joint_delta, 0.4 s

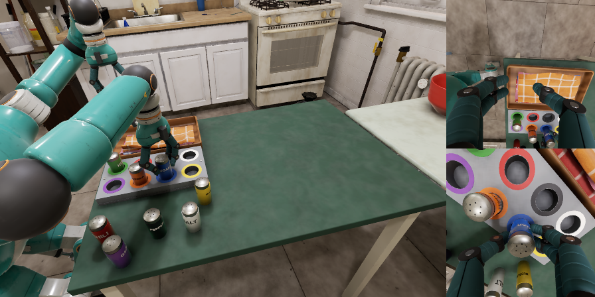R joints 144 49 -84 91 110 -92 28, 526 -26 68, -1 0 -100, 71 71 -1, 30, tips 0 -24 145, 12 23 146, -12 22 147. L joints 145 98 -65 120 -53 113 64, 383 282 179, 0 0 -100, 100 1 0, 40, tips 0 29 145, 12 -28 147, -12 -28 146. Torso joints 222. Base. Camera 621 -524 480, 12 78 -61, 98 -20 -6

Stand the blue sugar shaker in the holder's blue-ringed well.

R490500498508491510504485t500512496i500492498m500490497 L500500500500500500500501t500500500i500500500m500500501 B500500500
